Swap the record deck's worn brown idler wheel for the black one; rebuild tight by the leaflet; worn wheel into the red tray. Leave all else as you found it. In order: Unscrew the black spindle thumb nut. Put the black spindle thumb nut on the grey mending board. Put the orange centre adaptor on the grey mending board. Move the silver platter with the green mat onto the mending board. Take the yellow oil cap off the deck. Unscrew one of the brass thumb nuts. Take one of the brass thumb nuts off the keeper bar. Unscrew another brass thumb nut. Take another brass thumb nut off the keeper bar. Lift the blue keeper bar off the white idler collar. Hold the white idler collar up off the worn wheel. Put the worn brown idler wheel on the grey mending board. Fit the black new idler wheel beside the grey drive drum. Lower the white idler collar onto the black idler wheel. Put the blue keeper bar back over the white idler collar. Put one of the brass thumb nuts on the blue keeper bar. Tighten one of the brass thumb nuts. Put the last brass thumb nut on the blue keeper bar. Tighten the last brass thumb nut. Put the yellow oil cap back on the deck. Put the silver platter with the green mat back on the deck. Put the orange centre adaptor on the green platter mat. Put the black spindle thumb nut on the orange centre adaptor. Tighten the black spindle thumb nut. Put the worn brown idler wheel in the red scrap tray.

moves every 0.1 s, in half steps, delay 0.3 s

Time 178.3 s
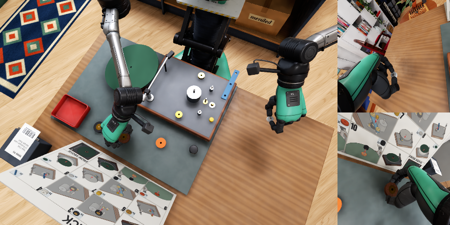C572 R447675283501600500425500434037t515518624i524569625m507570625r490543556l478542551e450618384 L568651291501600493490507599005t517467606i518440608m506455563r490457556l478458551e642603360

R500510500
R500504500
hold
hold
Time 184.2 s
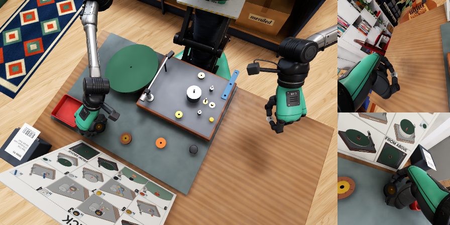C572 R420678295499600500425499434041t515514624i524569626m506570626r490540566l479539560e433620396 L569651291501600493490507599005t518468606i518440608m506455563r490457556l478458551e642603360

Rt501516498i499493498m500493498l501500497
Rt501514498r500500497
R500496502t501514498i499491498r500500497l501501497
R500488502r500500497
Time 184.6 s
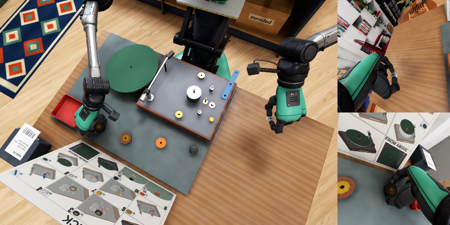C572 R420679295499600500425500434038t515517624i524569626m506569625r490540564l479539558e433620396 L569651291501600493490507599005t517468606i519440608m506455563r490457556l478458551e642603360

R500482500r500500497l500500498
R502476500r500500497l500500498
R502472500
R500466500r500501497l500501498
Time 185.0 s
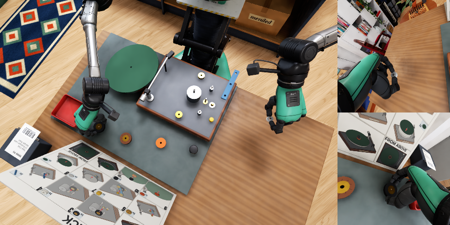C572 R420677295500600501425500434037t515517624i525568626m507569625r490540561l479540555e433619396 L568651291501600493490507599005t517468606i519440608m506455563r490457556l478458551e642603360

R500452502
R504432502
R518414505r499501499l500501499
R538408513
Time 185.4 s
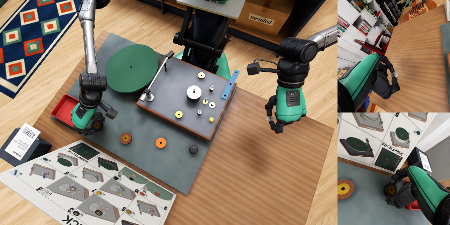C572 R420670295500600500425500434037t515517624i525568626m507569625r490541557l479541552e432616397 L568651291501600493490507599005t517468606i519440608m506455563r490457556l478458551e642603360

R563416520
R581430523r500502499l500500499
R593444525500496500500
R599454525500490500500
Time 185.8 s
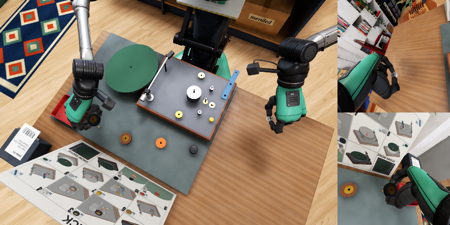C572 R426654297499600500425500434037t515517624i525568626m507569625r490542557l478542552e431610398 L568651291501600493490507599005t517468606i519440608m506455563r490457556l478458551e642603360

R605466523502482500500
R607476521502474500500
R611488521502468498500
R611494521502466498500
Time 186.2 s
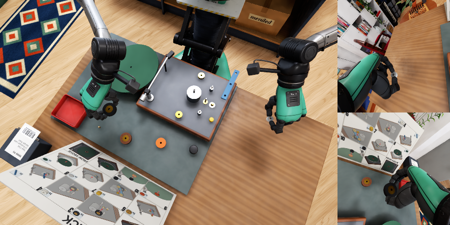C572 R447643302499600500429499429037t515517624i525568626m507569625r490543556l478542551e431604398 L568651291501600493490507599005t517468606i519440608m506455563r490457556l478458551e642603360

R609498519502464498500
R607500517500462500500
R609500517500460500500
R609500517500462500500
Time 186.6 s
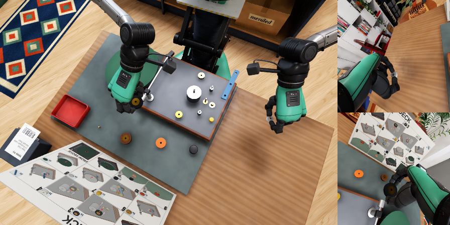C572 R467641306499600500445500416037t515517624i525568626m507569625r490543556l478542551e432603397 L568651291501600493490507599005t517468606i519440608m506455563r490457556l478458551e642603360

R607500517500462498500
R607502517500462498500
R607502517500462498500
R607502517500462500500
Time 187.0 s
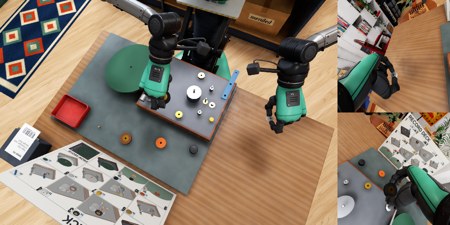C572 R490641309499600500470499405037t515517624i525568626m507569625r490543556l478542551e436603393 L568651291501600493490507599005t517468606i519440608m506455563r490457556l478458551e642603360

R601510517500464500500
R593522515500468498500
R564540512500478498500
R534550507500488498500
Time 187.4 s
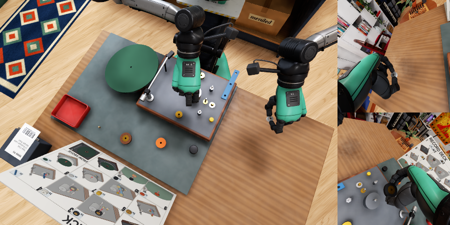C572 R512642312499600500497500400037t515517624i525568626m507569625r490543556l478542551e443603388 L568651291501600493490507599005t517468606i519440608m506455563r490457556l478458551e642603360

R514550506
R506542504
R502524502
R500508500
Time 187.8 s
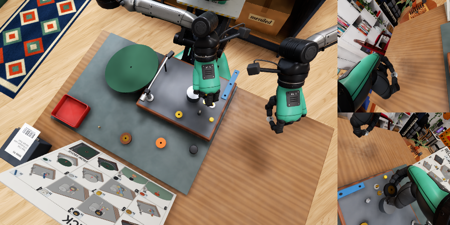C572 R524652314500600500511500401037t515517624i525568626m507569625r490543556l478542551e448608385 L568651291501600493490507599005t517468606i519440608m506455563r490457556l478458551e642603360

hold
hold
Rt502514497
hold
R498498500 Lt500496498i501507496
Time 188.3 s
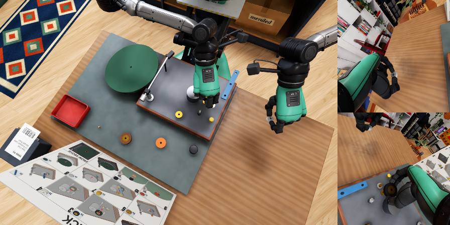C572 R524655314500600500511500401037t515517624i525568626m507569625r490543556l478542551e448609384 L569651291501600493490507599005t517468606i519440608m506455563r490457556l478458551e642603360

hold
hold
hold
R500508500
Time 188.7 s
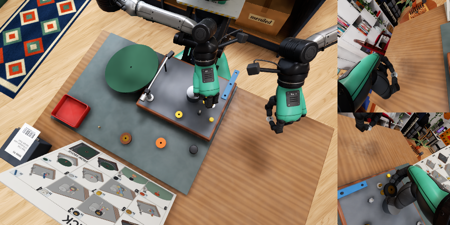C572 R524655314500600500511500401037t516517624i525568626m507568625r490543556l478542551e448609385 L569651291501600493490507599005t517468606i519440608m506455563r490457556l478458551e642603360

R500516498
R502518498
R502514500
R500512500e500514500
R500512500
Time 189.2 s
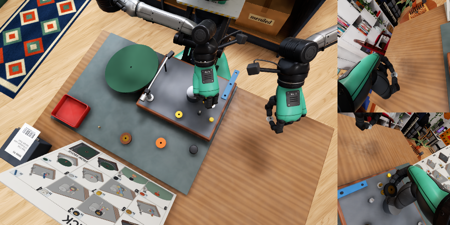C572 R524657314500600500511500401037t516517624i525568626m507568625r490543556l478542551e448610384 L568651291501600493490507599005t517468606i519440608m506455563r490457556l478458551e642603360

R500510500
R500508500
R500506502
R500506502
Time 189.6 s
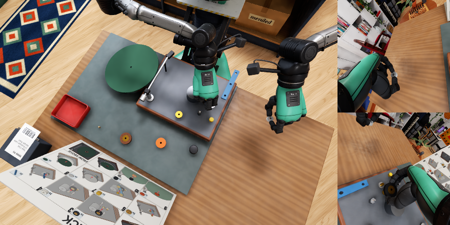C572 R524660314500600500511500401037t516517624i525568626m507568625r490543556l478542551e449613384 L568651291501600493490507599005t517468606i519440608m506455563r490457556l478458551e642603360

hold
hold
hold
hold
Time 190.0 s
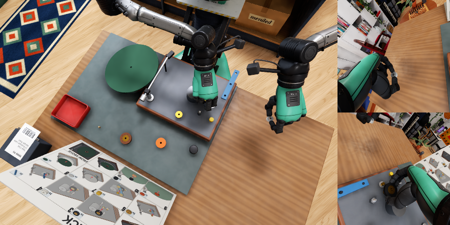C572 R524661314500600500511500401037t516517624i525568626m507568625r490543556l478542551e448613384 L568651291501600493490507599005t517468606i519440608m506455563r490457556l478458551e642603360

hold
R502500502
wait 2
R502508502
R502516502
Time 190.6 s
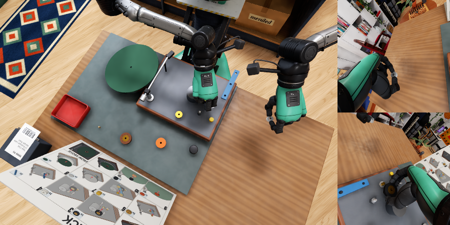C572 R524661314500600500511500401037t515517624i525568626m507569625r490543556l478542551e448613384 L568651291501600493490507599005t517468606i519440608m506455563r490457556l478458551e642603360

R502520502
R502520502
R502518502
R502516502
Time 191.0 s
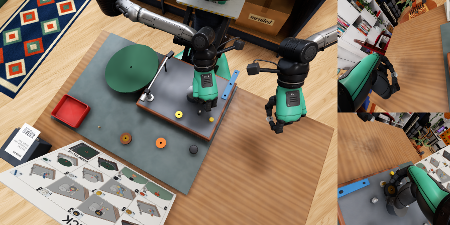C572 R524663314500600500511500401037t515517624i525568626m507569625r490543556l478542551e448614384 L568651291501600493490507599005t517468606i519440608m506455563r490457556l478458551e642603360

R502514502
R502512502
hold
hold
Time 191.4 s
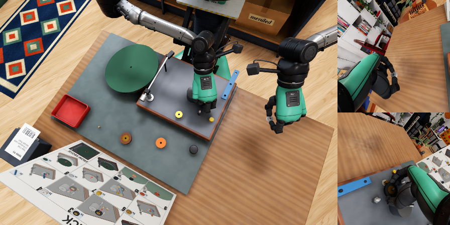C572 R524667314500600500511500401037t515517624i525568626m507569625r490543556l478542551e449616385 L568651291501600493490507599005t517468606i519440608m506455563r490457556l478458551e642603360

hold
Rt501507499i499496499m500497499
Rt501500500i500499500m500499500
Rt500499500i500501500m500501500
Rt500499500i500502500m500502500
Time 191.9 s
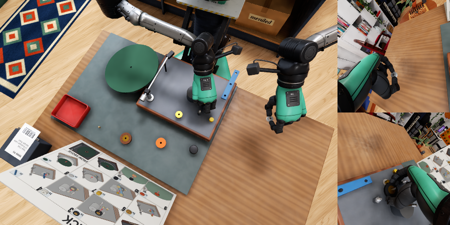C572 R524668314500600500511500401037t515517624i524569626m507569625r490543556l478542551e449616385 L568651291501600493490507599005t517468606i519440608m506455563r490457556l478458551e642603360

Rt500498500i500502500m500502500
R500500500t500497500i500503500m500502500
Rt501496500i500508500m500508500r500498504l500499503
Rt501499501m500507500r500499503
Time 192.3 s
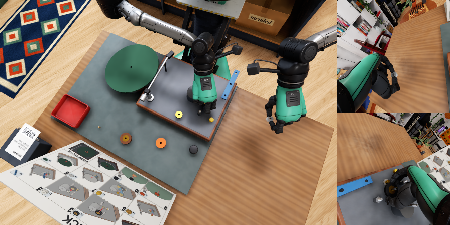C572 R524668314500600500511500401041t514515624i525570626m506571625r490543556l478542551e449616385 L568651291501600493490507599005t517468606i519440608m506455563r490457556l478458551e642603360

Rt500502501i499505500r500498507l501498506
Rt500503500m500501500r500499504l501499503
R500492500t500503500r500500504l500500503
R500478500r500500502l500500502
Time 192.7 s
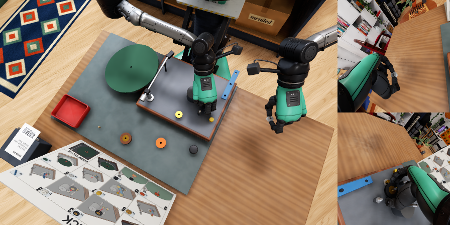C572 R524668314500600500511500401051t515512625i524578626m507579625r490542560l478540554e449616384 L569651291501600493490507599005t517468606i519440608m506455563r490457556l478458551e642603360

R500464500r500500502
R500456500r500500502l501500502
R498444500r500500502
R498428500r500499501
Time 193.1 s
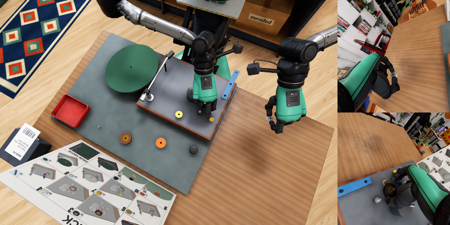C572 R524664314500600500511500401049t515515624i524579626m507579625r490541564l478539558e449614384 L568651291501600493490507599005t517468606i519440608m506455563r490457556l478458551e642603360

R492414504500502502500r500499501
R480408511500504502500l500499500
R459420523500508500500 L488500506
R431448538502514500500 L469500517
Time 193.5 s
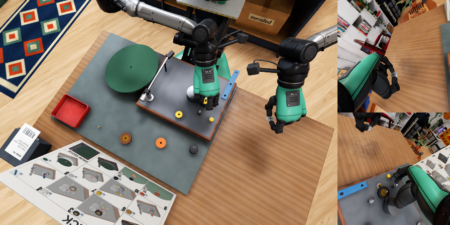C572 R524650314500600500511500401049t515515625i524579626m507579625r490540566l479540559e448608385 L568651291501600493490507599005t517468606i519440608m506455563r490457556l478458551e642603360

R412476549502518500500 L445502530
R404490553502520500500 L423504542
R404494553500520500500 L410504549
R404494553500520500500 L404504553
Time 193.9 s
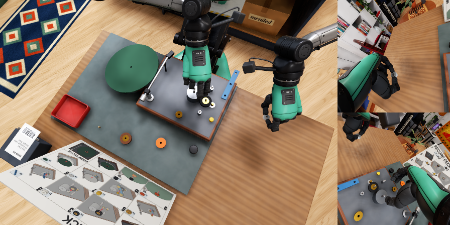C572 R511639321499600500502500400049t515515625i524579626m507579625r490540566l479539559e439602391 L563651294501600493490507599005t517468606i519440608m506455563r490457556l478458551e639601357

R406494553502520500500 L402506555e420452449
R406496553502522500500 L400506555
R406496553502522502500 L406512551
R404496553502520502500 L417530547
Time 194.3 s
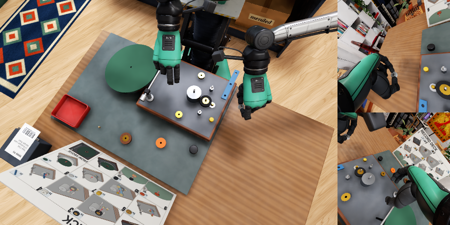C572 R492637332500600499487499401049t515515625i524579626m507579625r490540566l479539559e425603405 L544652305501600493490507599005t517468606i519440608m506455563r490457556l478458551e625592347

R406494553502520500500 L439540534
R406496553502520500500 L465544519
R406494553502520500500 L484534509
R408494553502520500500 L496518504500502502500t501496498i501507497
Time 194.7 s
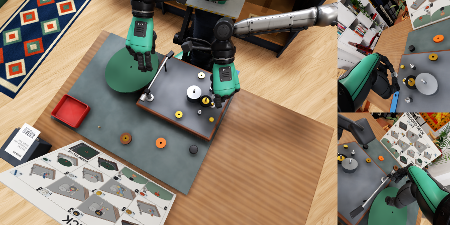C572 R472636343500600500473500404049t515515625i524579626m507579625r490540566l479539559e415604422 L527658315502600493490507599005t517468606i519440608m506455563r490457556l478458551e607588338

R412494551502520502500
R417494547500518502500
R431496538500514500500
R449498528502510500500
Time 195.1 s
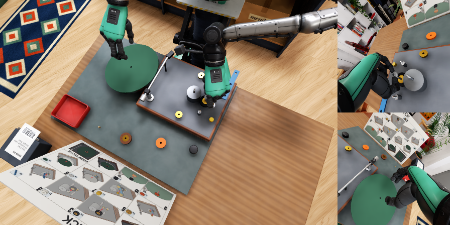C572 R453635354500600500459500409049t515515625i524579626m507579625r490540566l479539559e410605442 L525662316501600493490507599005t518468607i519440608m506455563r490457556l478458551e604590337

R469498517502506500500
hold
R498498502
hold
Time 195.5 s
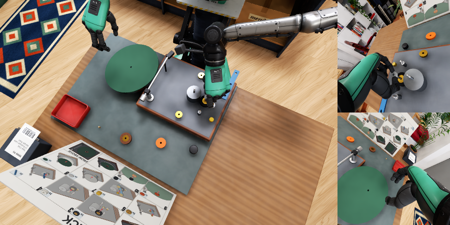C572 R441635360500600500452500412049t515515625i524579626m507579625r490540566l479539559e410606453 L525662316501600493490507599005t518468607i519441608m506455563r490457556l478458551e604590337

hold
L500506500
L502514502
L502518502
L500516502
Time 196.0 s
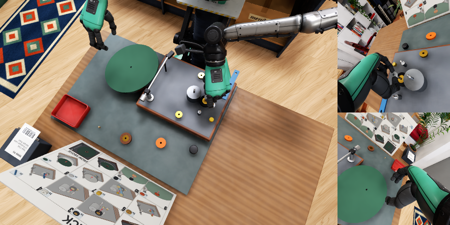C572 R441634360500600500452500412049t515515625i524579626m507579625r490540566l479539559e410606454 L525662316501600493490507599005t518468607i519441608m506455563r490457556l478458551e604590337

L500512500
L500510500
L500508500
L500508500
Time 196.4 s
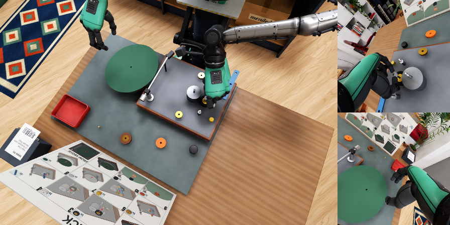C572 R441634360500600500452500412049t515515625i524579626m507579625r490540566l479539559e410606453 L525665316501600493490507599005t518468607i519441608m506455563r490457556l478458551e604591336

hold
L500502500
hold
hold
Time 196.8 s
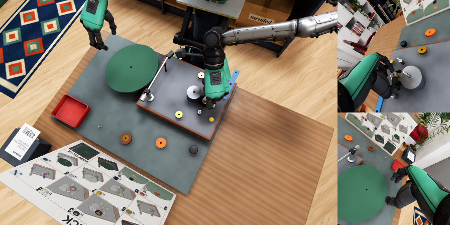C572 R441634360500600500452500412049t515515625i524579626m507579625r490540566l479539559e410606453 L525667316501600493490507599005t518468607i519441608m506455563r490457556l478458551e603592336

L500506500
L500512500
L500516500
L500514500
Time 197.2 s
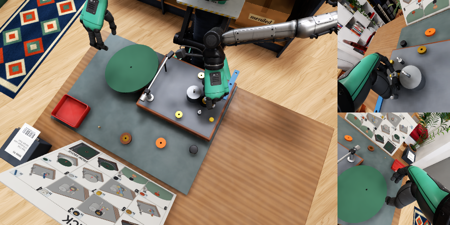C572 R441634360500600500452500412049t515515625i524579626m507579625r490540566l479539559e410606453 L525668316500600493490507599005t518468607i519441608m506455563r490457556l478458551e603592336

L500510500
L502508500
hold
hold
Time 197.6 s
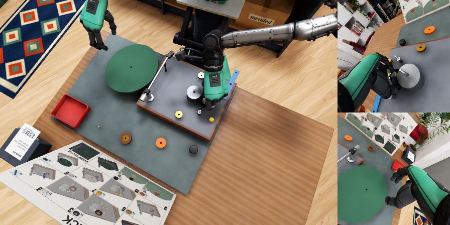C572 R441634360500600500452500412049t515515625i524579626m507579625r490540566l479539559e410606453 L525671316501600493490507599005t518468607i519441608m506455563r490457556l478458551e603594335

hold
hold
Lt500496498i501505498
Lt500499499i500502499
Lt500501500i500499500
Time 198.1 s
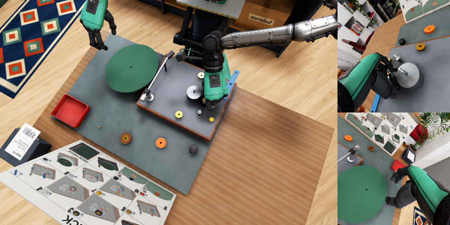C572 R441634360500600500452500412049t515515625i524579626m507579625r490540566l479539559e410606453 L525671316500600493490507599005t518468607i519441608m506455563r490457556l478458551e603594335

Lt500502500
L500500498t500503500i500498500
Lt500503500i500498500
Lt499506500i499493499m500500502r500501501l500501501
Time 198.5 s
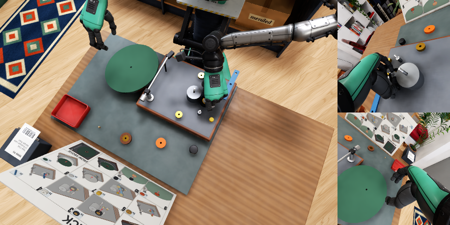C572 R441634360500600500452500412049t515515625i524579626m507579625r490540566l479539559e410606453 L525671316500600493490507599006t518469606i519439608m506455563r490457556l478458551e603594335

Lt499506500m500501506r500500503l501503503
Lt499505501r500501504l500501504
Lt499503500m500500506r500503504l500501503
L500498502t499502500m500500506r500502505l500500505
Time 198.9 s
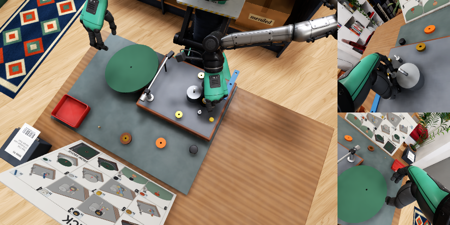C572 R441634360500600500452500412049t515515625i524579626m507579625r490540566l479539559e410606453 L525671316500600493490507599015t518475606i518434607m506456565r490458557l478460552e603594335

L500490502t499501500r500501505
L500478500t500499500l501500504
L500466500t500497500r500500502e504478508
Re500498500 L500458502t501497500r500500501e506478508
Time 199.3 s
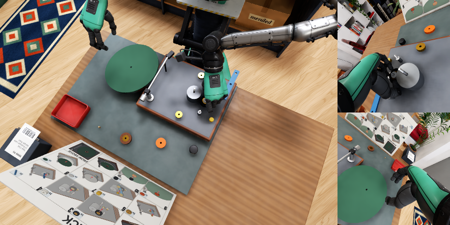C572 R441634360500600500452500412049t515515625i524579626m507579625r490540566l479539559e410606453 L525671316500600493490507599018t517477606i518432607m506456572r490460563l478461557e603594335

L500448504502498500500r500500501e508476510
L502440504502492500500e506474510
L510450512506482500500t500499500
L513462518508472502500
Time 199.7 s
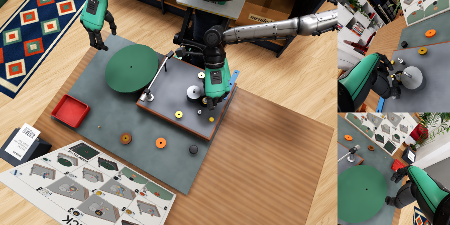C572 R441634360500600500452500412049t515515625i524579626m507579625r490540566l479539559e410607453 L525664316500600493490507599016t517475606i518432607m506456574r490460565l479461559e604591337

L515474520510468502500
L515484518510470502500
L508492512506480500500
R500500500
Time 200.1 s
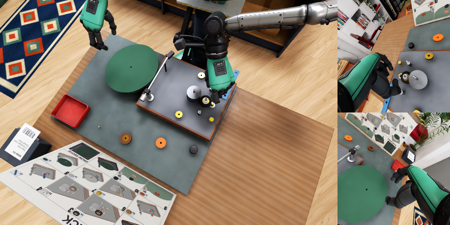C572 R441634360500600500452500412049t515515625i524579626m507579625r490540566l479539559e410607453 L528654319500600498473502596014t517474606i518432607m506456574r490460566l479461559e604586338

hold
hold
hold
Lt500503504i499496506m500500504
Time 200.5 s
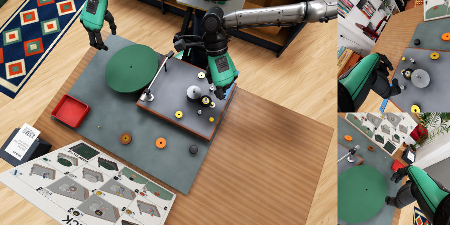C572 R441634360500600500452500412049t515515625i524579626m507579625r490540566l479539559e410607453 L529653321500600500464500593014t517474606i518432607m506456574r490460566l479461559e603586338

Lt501512514i500485516m499496523
Lt500526517i501471516m498473543
Lt500532512i506470509m498448544
Lt499524504i506479501m499445526
Lt498512499i505492499m502463507
